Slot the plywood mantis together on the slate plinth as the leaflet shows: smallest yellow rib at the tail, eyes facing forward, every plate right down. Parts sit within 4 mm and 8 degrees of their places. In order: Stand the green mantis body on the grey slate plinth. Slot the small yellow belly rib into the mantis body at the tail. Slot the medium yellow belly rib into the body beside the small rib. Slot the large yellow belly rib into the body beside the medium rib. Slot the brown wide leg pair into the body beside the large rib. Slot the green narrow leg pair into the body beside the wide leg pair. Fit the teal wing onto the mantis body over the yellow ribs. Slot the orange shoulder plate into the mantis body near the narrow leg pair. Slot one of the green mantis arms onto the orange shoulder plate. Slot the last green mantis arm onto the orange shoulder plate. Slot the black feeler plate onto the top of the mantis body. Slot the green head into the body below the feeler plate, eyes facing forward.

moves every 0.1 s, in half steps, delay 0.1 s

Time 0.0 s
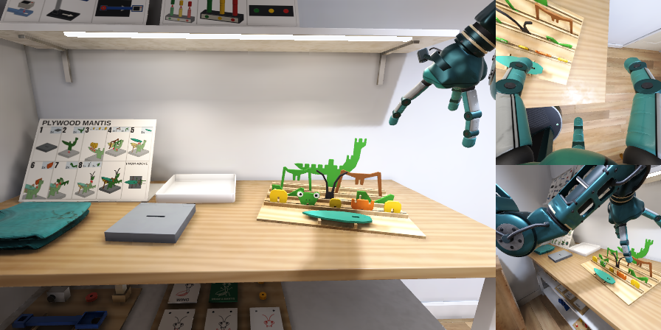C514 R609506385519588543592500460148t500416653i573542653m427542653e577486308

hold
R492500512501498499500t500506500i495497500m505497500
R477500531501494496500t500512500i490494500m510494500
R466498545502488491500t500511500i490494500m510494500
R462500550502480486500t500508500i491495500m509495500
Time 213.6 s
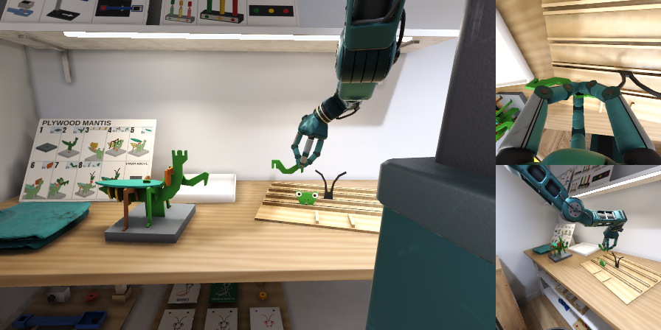C514 R546543438475597505570522432002t500493651i506503651m488507652e554475362

hold
R500498500
hold
R495486485
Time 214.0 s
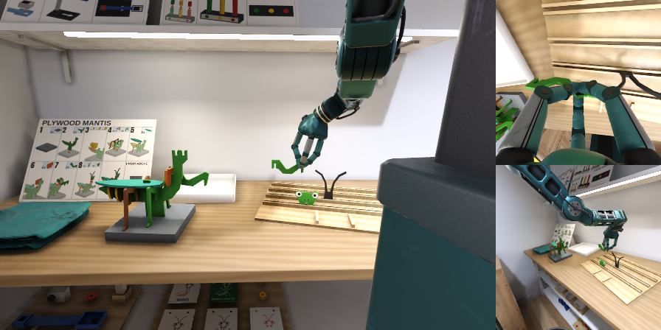C514 R546543438475597505570522432002t500493651i506503651m488507652e554475362

R487470467501500501500
R476470440500498503500
R463480419500496503500
R454490406497494503500i481489486
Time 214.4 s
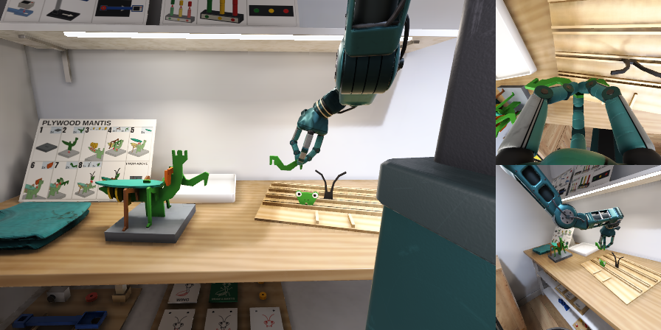C514 R543539430474596506570523433001t500493651i506503651m488507652e551482354

R451490400497492503500
R451486400
R448484400496494502500
R444480402496492502500
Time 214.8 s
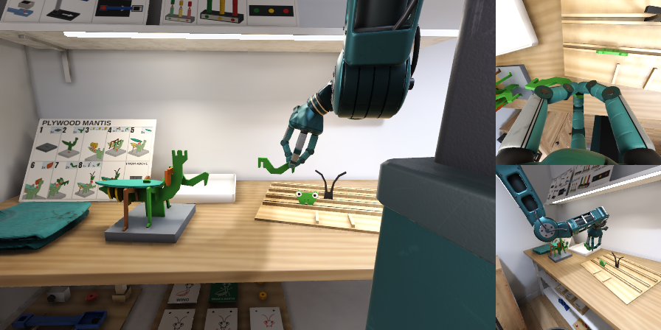C514 R533536410473596504573523436001t500493651i506503651m488507652e544491335

R441476405496492502500
R437476415496492502500
R431476431496492502500
R419478455494492503500
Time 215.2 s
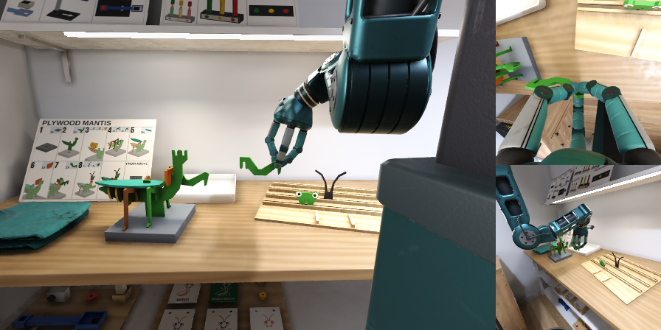C514 R520531391472596500576522439001t500493651i506503651m488507652e539495318

R410484480494492503500
R400490503496492504500
R393496516497492506500
R390500519499494504500
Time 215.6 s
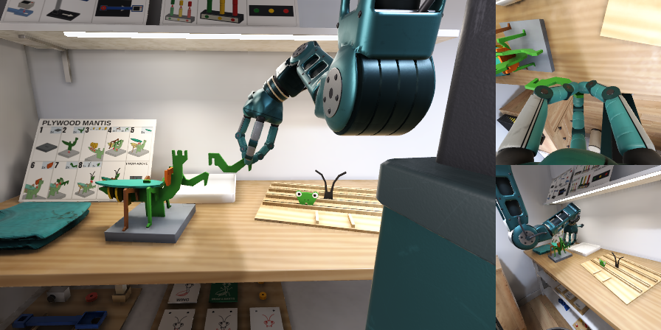C514 R501528387471596496579522443001t500493651i506503651m488507652e537495316

R393504516499496504500
R410506509
R429508506500498503500
R451506503
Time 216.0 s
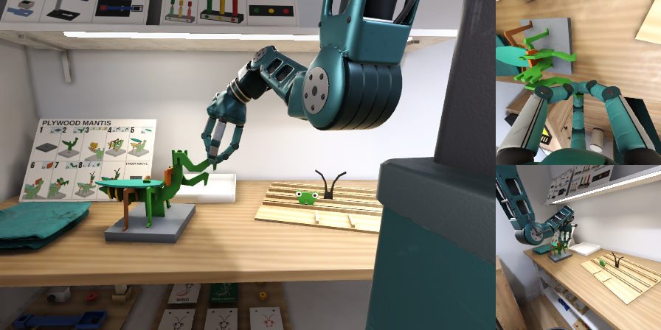C514 R480529390470595494580522445001t500493651i506503651m488507652e533494323

R466506501
R480504501
R492502500501500501500
hold
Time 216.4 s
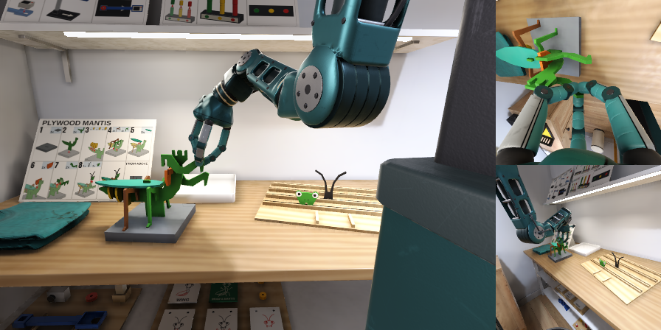C514 R474530390469595494581523446001t500493651i506503651m488507652e531494325

hold
hold
R503502500501500499500
R503504500501500496500
R500504500501500496500
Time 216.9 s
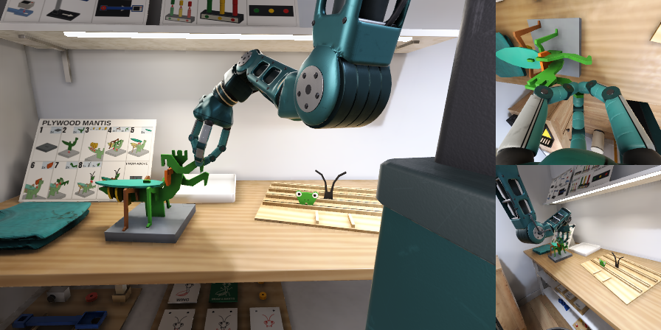C514 R474531390469595495581523446001t500493651i506503651m488507652e531494324

R500502500
R500504500501500499500
R501508499
R501512499
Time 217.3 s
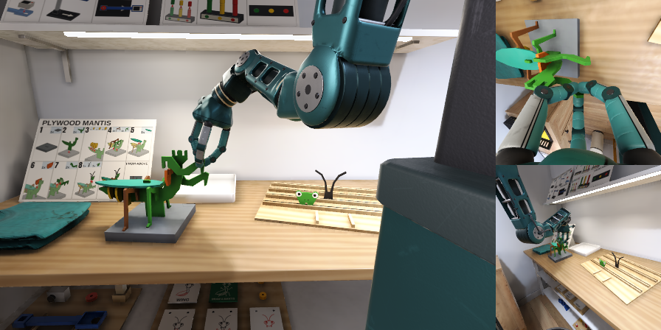C514 R474531391471596496581522446001t500493651i506503651m488507652e531494324

R500514500
R499516501
R500514500
R500510500
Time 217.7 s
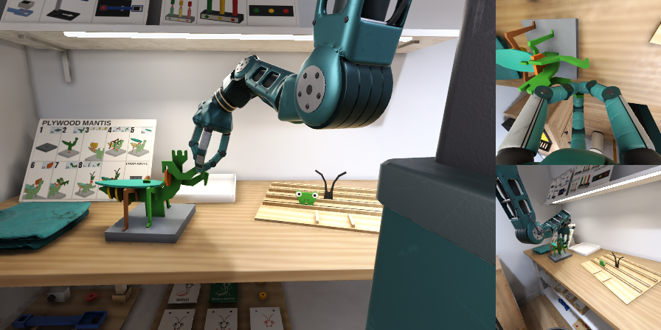C514 R474535390471596496581522446001t500493651i506503651m488507652e531494324

R500508500
R500508500
R500508500
R500508500
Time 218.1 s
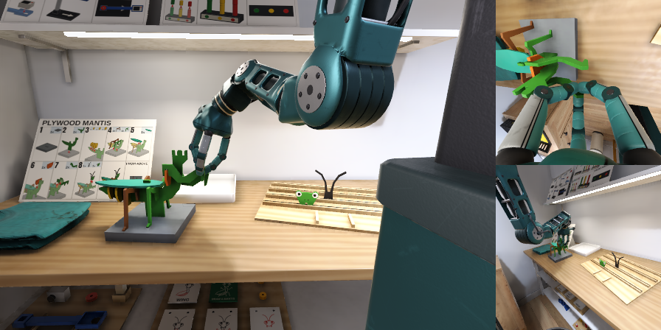C514 R474536390471596496581522446001t500493651i506503651m488507652e531494323

R500508500
R500508500
R500508500
R500508500500500497500
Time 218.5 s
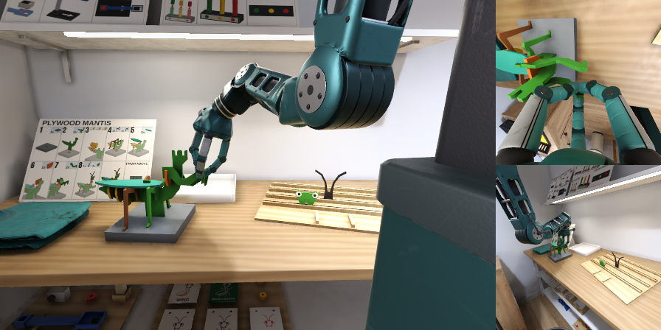C514 R474538391471596496581522446001t500493651i506503651m488507652e531494323

R500508500
R500508500
hold
hold
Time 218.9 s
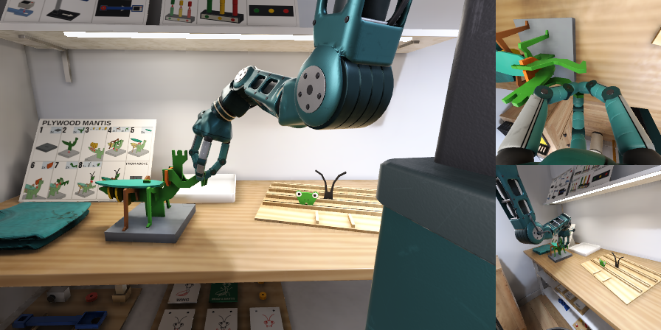C514 R474540391472596496581521446001t500493651i506503651m488507652e531494323

hold
Rt500510493i484490488m520488487
Rt500502497i493496494m511493493
Rt500493501i505503500m501499499
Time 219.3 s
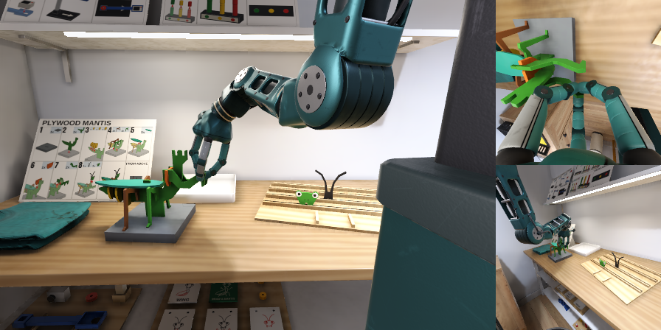C514 R474540391472596496581521446002t500493650i506503651m488507652e531494323

Rt500490502i509505502m497502500
Rt500490503i510506502
Ri508505502m497502500
R500496500t500499500i503501500m499501500
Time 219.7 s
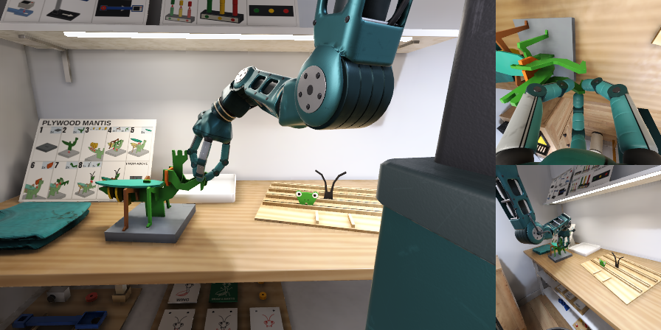C514 R474540390472596496581521446017t500482652i515508652m485508652e531494323

R500488500i499500500
R503478500t500501500
R504466501
R507450504t500496500i503502500m497502500
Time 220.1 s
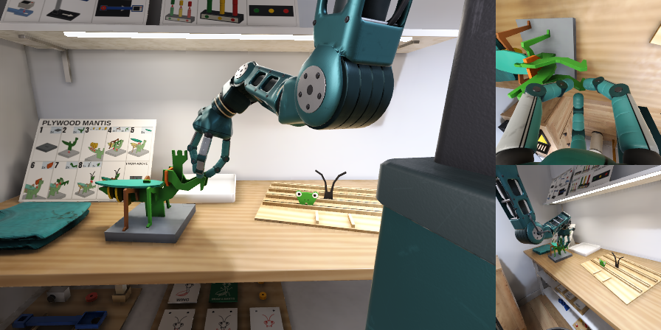C514 R475537390472596496581521446019t500483652i515509652m485509652e531494323

R509432505
R516412506499502501500
R529400507497504503500
R546400509496510502500
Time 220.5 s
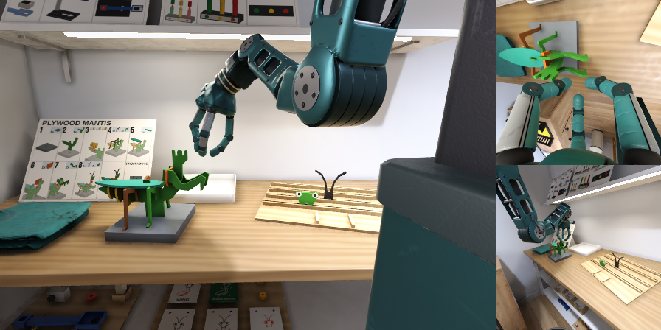C514 R477521391471596496581522445026t500479652i518511652m482511652e530493326

R565410509494518500500
R584430506493526502500
R595452503492532503500
R600474500492536506500
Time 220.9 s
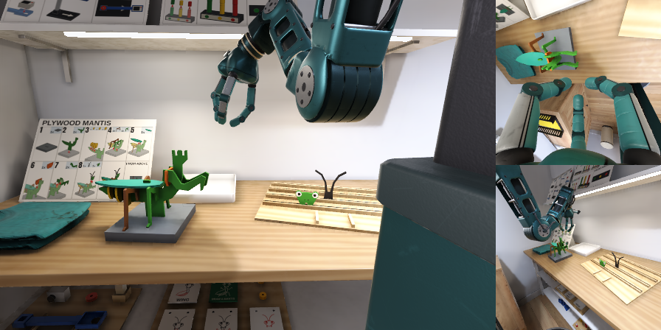C514 R491504393469595497572521433026t500479652i519511652m482511652e532492331

R600492500492540506500
R598506503492540506500
R597518510493540505500
R594528522496540504500
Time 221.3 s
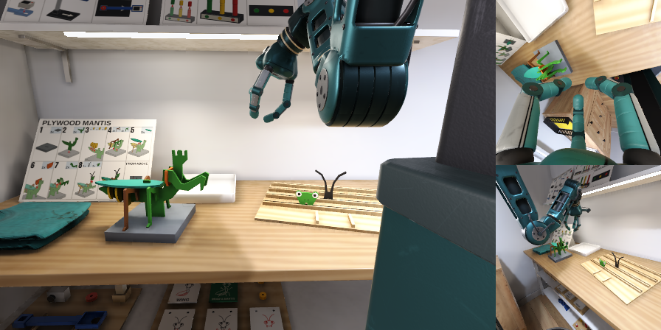C514 R512503393464593501549520415026t500479652i519511652m482511652e537493327

R590540532494540503500
R587548545492538503500
R583554557492536503500
R578558566492534500500
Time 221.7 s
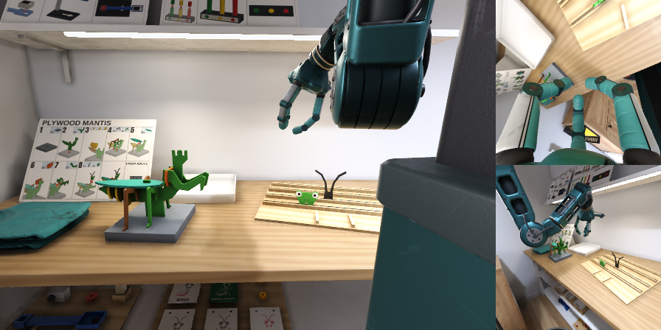C514 R530511401462592507524517404026t500479652i519511652m481511652e541494324

R575562569490532499500
R572566569491530498500
R571570568490528496500
R570572562491526495500
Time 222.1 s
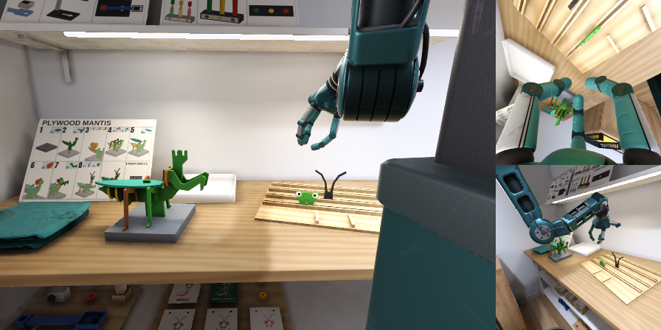C514 R546524414463593509502510401026t500479652i519511652m481511652e545492331

R570574559491524492500
R571578552491522492500
R570584545490520491500
R564586534493518490500
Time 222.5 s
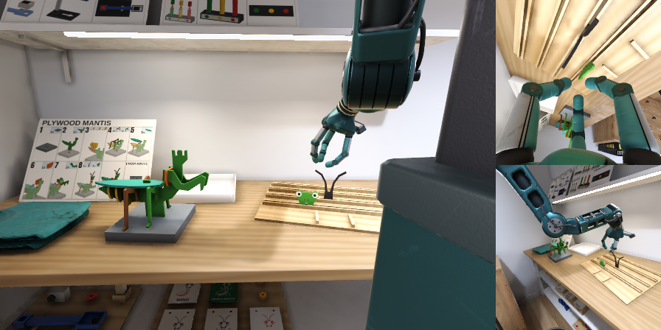C514 R560540426467594507486502401026t500479652i519511652m481511652e550488342

R551584525495514490500
R532574516497508492500
R512558508500504494500
R502538504501502496500
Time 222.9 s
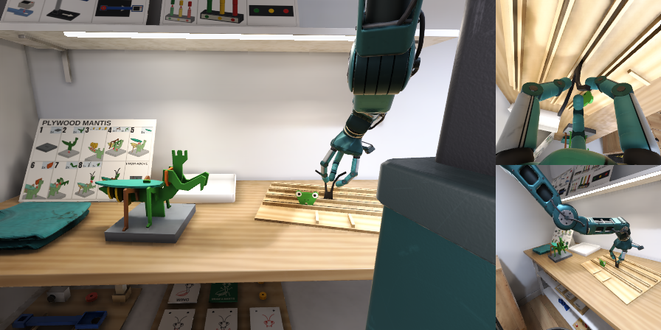C514 R570556430473596505478498403026t500479652i519511652m481511652e556482351

hold
hold
hold
hold
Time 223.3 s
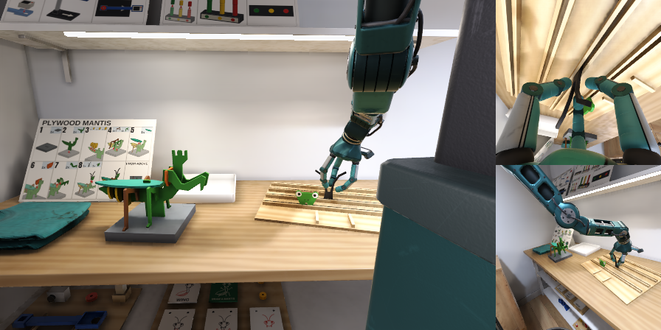C514 R570559430474596506477499403026t500479652i519511652m481511652e556481353

R496512499501498499500
R494522500
R493526502
R494522503
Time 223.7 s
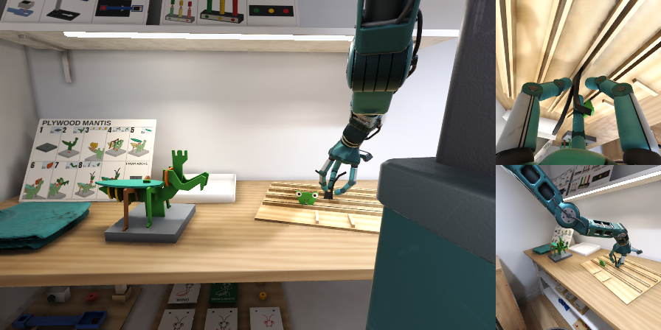C514 R569562430474597506478500402026t500479652i519511652m481511652e556481354

R497518500
R499512499
R500506500
hold
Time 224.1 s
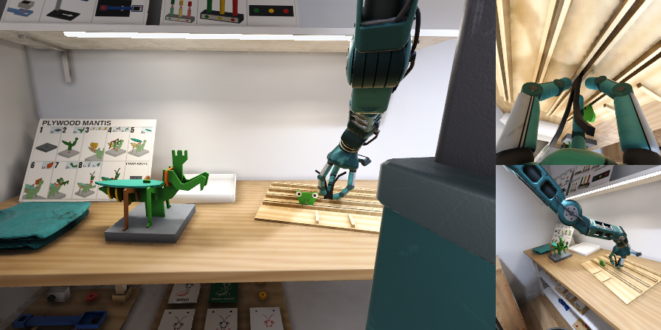C514 R569565430475597506478500402026t500479652i519511652m481511652e557479356

hold
Rt500502500i498499500m502499500
Rt500505500i496498500m504498500
Ri496498500m504498500
Rt500505500i496497500m504497500
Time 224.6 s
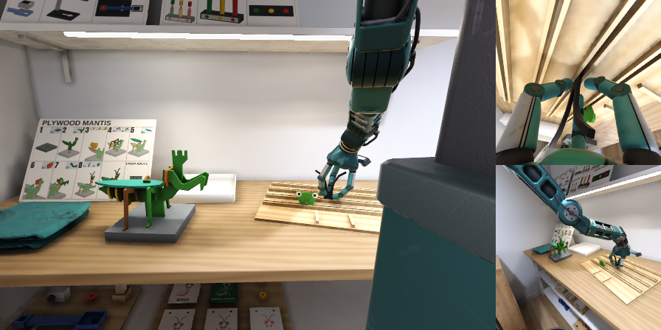C514 R568566431475597506478500402021t500482652i516509653m484509653e557479356

Rt500505500i496497500m504497500
Rt500505500i496497500m505497500
Rt500505500i495497500m505497500
Rt500501499i499499499m501499499
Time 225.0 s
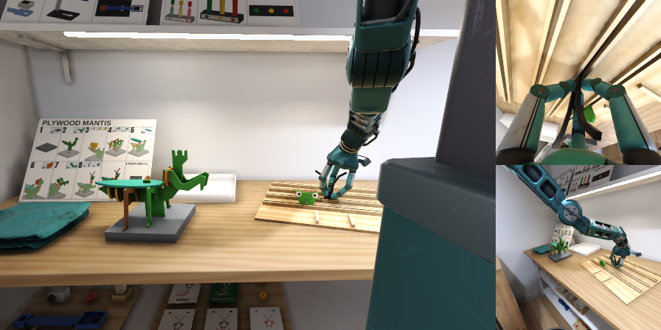C514 R568566431475597506478500402011t500487653i512507653m488507653e557479356

Rt500507496i491495495m508495495
Rt500514492i484491489m516491489
R500498500t500518490i480489486m520488486
R500492500i484490488m516490488
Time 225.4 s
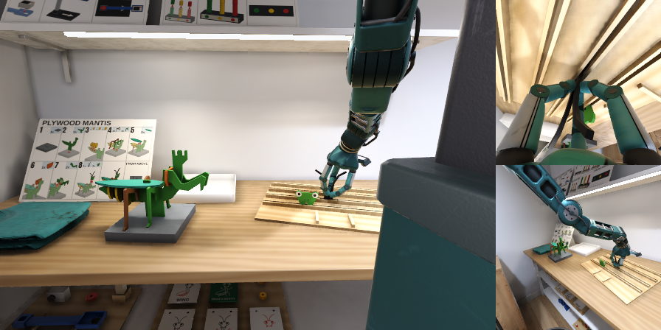C514 R568566431475597506478500402003t500487653i507504650m493504650e557479356

R500484500i485491490m514491490
R500474500i486491490
R499466499
R488460495500496500500
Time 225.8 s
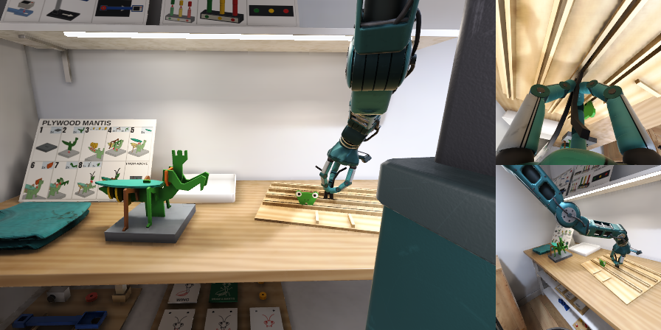C514 R569562431475597506478500402002t500487653i506504650m494504650e556480354

R473454491500490500500
R447452487499482501500i487491491m513491491
R426450486497474503500i487491491m513491491
R409452484499468504500i487491491m513491491
